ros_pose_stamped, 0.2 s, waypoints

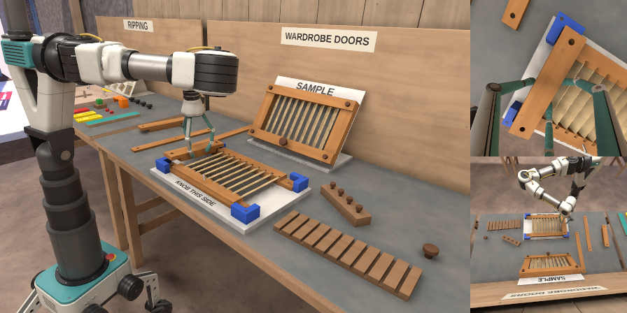R 362 -317 68, 6 1 -100, -26 -97 -2, 63, tips 0 -39 201, 31 19 201, -32 20 201. Base. Camera -488 -1011 549, 77 48 -42, 53 -85 0
pose: {position: {x: 0.3618, y: -0.3167, z: 0.0684}, orientation: {x: -0.991, y: 0.130, z: -0.030, w: 0.007}}
gripper: {position: 0.0629}
thumb: {thumb_x: 0.0000, thumb_y: -0.0390, thumb_z: 0.2009}
index: {index_x: 0.0311, index_y: 0.0194, index_z: 0.2010}
middle: {middle_x: -0.0321, middle_y: 0.0201, middle_z: 0.2011}
base: {forward: 0.0000, left: 0.0000, turn_left: 0.000}

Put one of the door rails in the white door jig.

pose: {position: {x: 0.3618, y: -0.3161, z: 0.0732}, orientation: {x: -0.990, y: 0.128, z: -0.058, w: -0.017}}
gripper: {position: 0.0477}
thumb: {thumb_x: 0.0000, thumb_y: -0.0301, thumb_z: 0.1998}
index: {index_x: 0.0304, index_y: 0.0134, index_z: 0.2004}
middle: {middle_x: -0.0318, middle_y: 0.0157, middle_z: 0.2008}
base: {forward: -0.0001, left: 0.0001, turn_left: 0.000}
